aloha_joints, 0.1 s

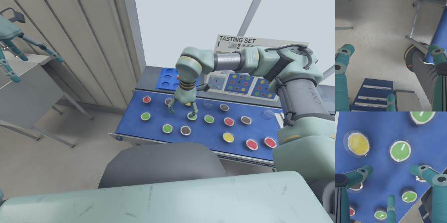R joints 92 31 -92 119 -123 108 73, 414 -104 73, 0 -1 -100, -94 34 0, 78, tips 0 -47 147, 41 24 147, -41 24 147. L joints 125 53 -112 68 -121 130 -101, 520 459 270, 0 0 -100, 39 -92 0, 142, tips 0 82 147, 71 -41 147, -71 -41 147. Torso joints 361. Base. Camera 99 -5 505, 58 -5 -81, -8 -100 0
[2.182, 0.919, -1.958, 1.186, -2.103, 2.269, -1.757, 1.00, 0.000, 0.082, 0.147, 0.071, -0.041, 0.147, -0.071, -0.041, 0.147, 1.610, 0.541, -1.598, 2.076, -2.154, 1.890, 1.278, 0.55, 0.000, -0.047, 0.147, 0.041, 0.024, 0.147, -0.041, 0.024, 0.147, 0.361, 0.000, 0.000, 0.000]

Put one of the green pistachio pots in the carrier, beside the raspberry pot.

[2.183, 0.920, -1.958, 1.187, -2.103, 2.269, -1.757, 1.00, 0.000, 0.082, 0.147, 0.071, -0.041, 0.147, -0.071, -0.041, 0.147, 1.602, 0.330, -1.590, 1.953, -2.153, 1.884, 1.283, 0.55, 0.000, -0.046, 0.146, 0.041, 0.024, 0.147, -0.041, 0.024, 0.147, 0.361, 0.000, 0.000, 0.000]
